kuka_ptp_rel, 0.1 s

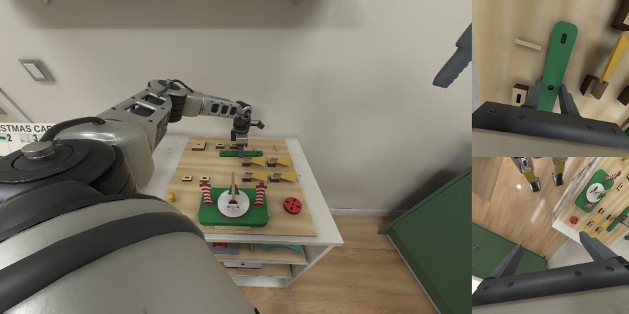R joints 147 14 -105 84 -36 98 -114, 341 -21 462, 0 0 -100, 0 100 0, 110. L joints 83 54 -108 60 -81 67 -38, 505 448 22, 0 0 -100, -68 -73 0, 33. Torso joints 438. Base. Head 46 42. Camera 98 60 498, 52 54 -67, 72 -69 0

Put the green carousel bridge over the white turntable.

L: PTP_REL {A1 0.25, A2 0.10, A3 0.02, A4 0.22, A5 -0.07, A6 0.24, A7 0.13}
L: GRIP(0.0)
